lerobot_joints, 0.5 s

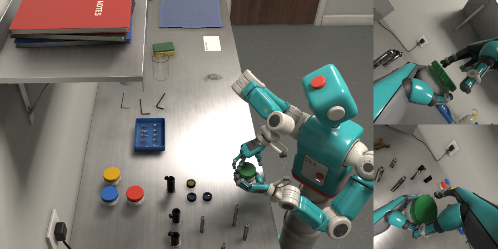R joints 152 34 -109 109 97 -95 99, 343 -109 170, 6 1 -100, 84 -54 5, 63, tips 10 -8 81, 16 67 83, 4 70 83, -6 26 43, -14 26 39. L joints 38 2 -39 113 43 -25 93, 341 -121 140, -16 -90 40, -98 17 0, 39, tips 11 -8 83, 14 -63 84, 2 -52 84, -8 -55 80, -19 -57 72. Torso joints 288. Camera 1072 306 1114, -54 -49 -69, -68 73 1
{"right_j1.pos": 152.2, "right_j2.pos": 34.0, "right_j3.pos": -109.1, "right_j4.pos": 108.7, "right_j5.pos": 96.9, "right_j6.pos": -95.2, "right_j7.pos": 98.5, "right_grip.pos": 100, "right_thumb_x.pos": 10.4, "right_thumb_y.pos": -8.0, "right_thumb_z.pos": 81.2, "right_index_x.pos": 15.6, "right_index_y.pos": 67.0, "right_index_z.pos": 82.9, "right_middle_x.pos": 4.4, "right_middle_y.pos": 70.1, "right_middle_z.pos": 82.7, "right_ring_x.pos": -6.4, "right_ring_y.pos": 26.2, "right_ring_z.pos": 42.9, "right_little_x.pos": -14.3, "right_little_y.pos": 25.9, "right_little_z.pos": 38.8, "left_j1.pos": 37.6, "left_j2.pos": 2.1, "left_j3.pos": -39.1, "left_j4.pos": 112.5, "left_j5.pos": 43.0, "left_j6.pos": -24.5, "left_j7.pos": 93.3, "left_grip.pos": 62, "left_thumb_x.pos": 11.3, "left_thumb_y.pos": -8.1, "left_thumb_z.pos": 83.0, "left_index_x.pos": 13.9, "left_index_y.pos": -62.8, "left_index_z.pos": 83.7, "left_middle_x.pos": 2.1, "left_middle_y.pos": -52.2, "left_middle_z.pos": 83.8, "left_ring_x.pos": -8.4, "left_ring_y.pos": -54.8, "left_ring_z.pos": 80.4, "left_little_x.pos": -18.7, "left_little_y.pos": -57.2, "left_little_z.pos": 72.0, "t1.pos": 287.9}

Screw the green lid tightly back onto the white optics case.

{"right_j1.pos": 142.0, "right_j2.pos": 52.9, "right_j3.pos": -98.1, "right_j4.pos": 110.4, "right_j5.pos": 103.1, "right_j6.pos": -73.9, "right_j7.pos": 39.5, "right_grip.pos": 100, "right_thumb_x.pos": 10.5, "right_thumb_y.pos": -8.2, "right_thumb_z.pos": 81.5, "right_index_x.pos": 15.9, "right_index_y.pos": 69.6, "right_index_z.pos": 81.8, "right_middle_x.pos": 4.3, "right_middle_y.pos": 70.8, "right_middle_z.pos": 82.6, "right_ring_x.pos": -6.4, "right_ring_y.pos": 26.2, "right_ring_z.pos": 42.8, "right_little_x.pos": -14.1, "right_little_y.pos": 25.9, "right_little_z.pos": 38.9, "left_j1.pos": 37.6, "left_j2.pos": 2.2, "left_j3.pos": -39.1, "left_j4.pos": 112.4, "left_j5.pos": 43.1, "left_j6.pos": -24.3, "left_j7.pos": 93.2, "left_grip.pos": 39, "left_thumb_x.pos": 12.2, "left_thumb_y.pos": -42.1, "left_thumb_z.pos": 74.0, "left_index_x.pos": 13.1, "left_index_y.pos": -44.9, "left_index_z.pos": 84.7, "left_middle_x.pos": 2.8, "left_middle_y.pos": -37.4, "left_middle_z.pos": 79.0, "left_ring_x.pos": -8.6, "left_ring_y.pos": -52.6, "left_ring_z.pos": 80.2, "left_little_x.pos": -18.6, "left_little_y.pos": -57.3, "left_little_z.pos": 72.0, "t1.pos": 288.5}
